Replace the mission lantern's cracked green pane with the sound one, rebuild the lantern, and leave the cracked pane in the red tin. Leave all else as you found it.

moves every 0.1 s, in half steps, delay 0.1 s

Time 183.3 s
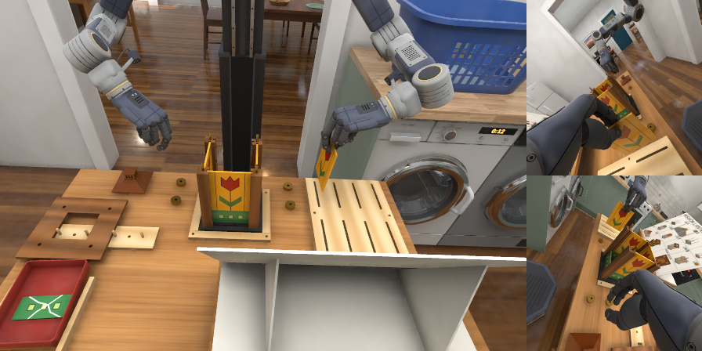C541 R438613404500600500594500466012t515533625i523560625m506560625r490540566l479539560e390571483 L545599396470595498595530506000t515458624i524446626m506446625r490458556l478459551e592563470

L489394504499482504500e520480513
L487396503501482506500e518482509
L480408502501480506500e511488509
L469422503499476507500e504496511
R499500502 L455444502499472507500
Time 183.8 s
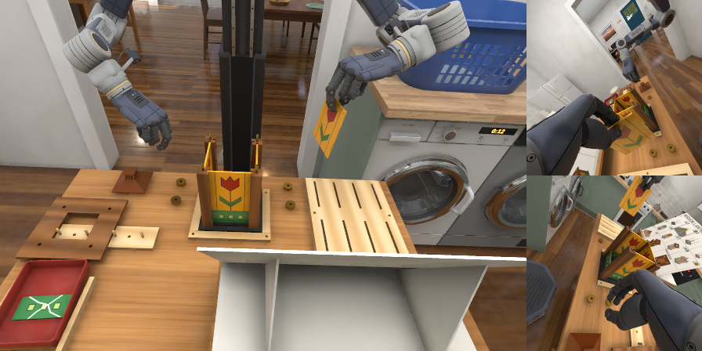C541 R438614404500600500594500466012t515533625i523560625m506560625r490540566l479539560e390571483 L540573396467594491591534525000t515458624i524446626m506446625r490458556l478459551e596559474

L440466501499470507500
L428482501499466507500
L422490501499464507500
L422492501499464507500e466530514
L426492502499464507500e465528508
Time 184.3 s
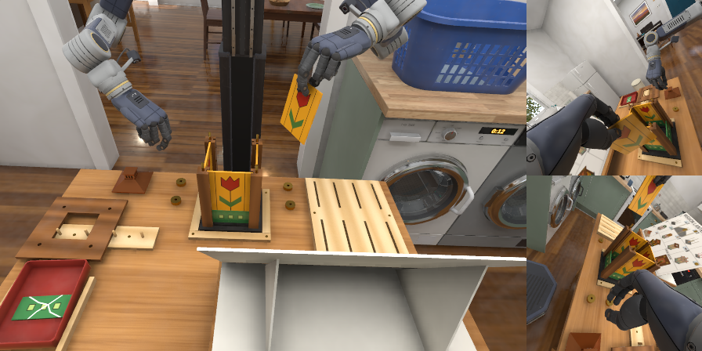C541 R438613404500600500594500466012t515533625i523560625m506560625r490540566l479539560e390571483 L520568395466592481576539552000t515458624i524446626m506446625r490458556l478459551e588567478

L436494503500464503500
L446496503503464500500
L453496504506464499500
L459496503508464496500t508455468m498525483
L462496503508464496500
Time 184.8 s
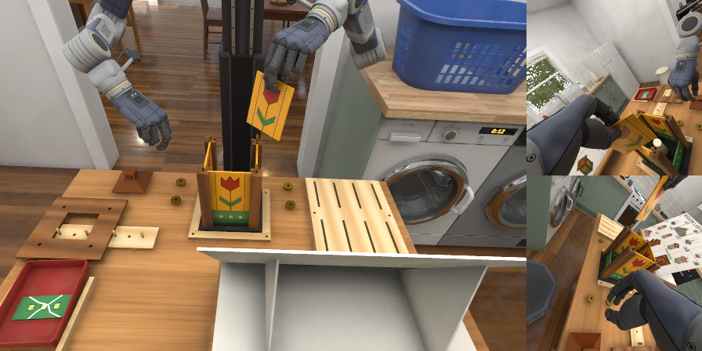C541 R438614404500600500594500466012t515533625i523560625m506560625r490540566l479539560e390571483 L506567395474593474554536576000t515458624i524446626m506446625r490458556l478459551e576576473

L465498502508464496500
L466500504509466495500
L468498505508468496500e461506433
L469498503508468496500e473494422
L470498502507470495500e469486414
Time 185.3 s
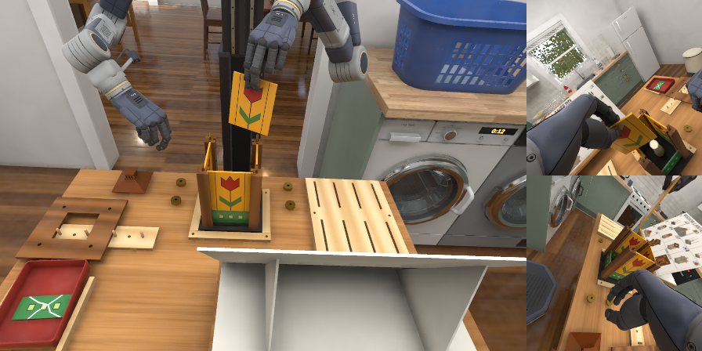C541 R438614404500600500594500466012t515533625i523560625m506560625r490540566l479539560e390571483 L496567395486596476527527592000t515458624i524446626m506446625r490458556l478459551e562580456

L466500504507470495500e463480409
L463500504508468496500
L466502504507470498500
L476514504504480498500
L489526504501490498500
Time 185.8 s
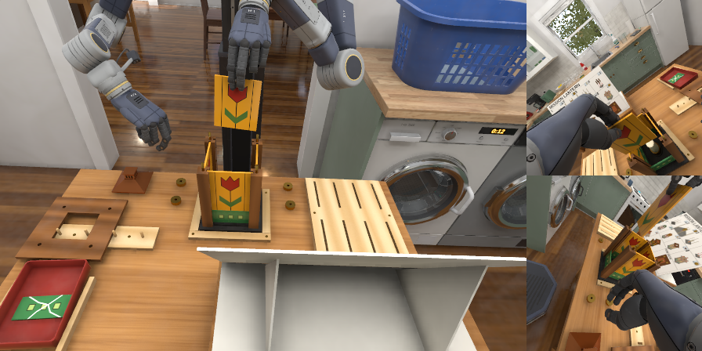C541 R438614404500600500594500466012t515533625i523560625m506560625r490540566l479539560e390571483 L488569396495598480502521598000t515458624i524446626m506446625r490458556l478459551e551575438

L496534505
L501530506
L503516503
hold
hold
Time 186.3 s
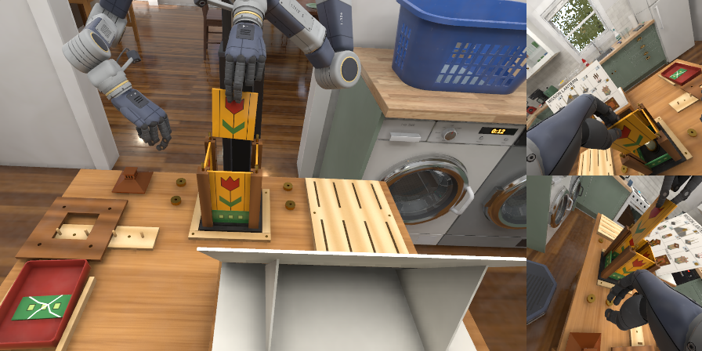C541 R438613405500600500594500466012t515533625i523560625m506560625r490540566l479539560e390571483 L488575396495598479501521598000t515458624i524446626m506446625r490458556l478459551e552578444

hold
hold
hold
L505498504
hold
Lt507455469
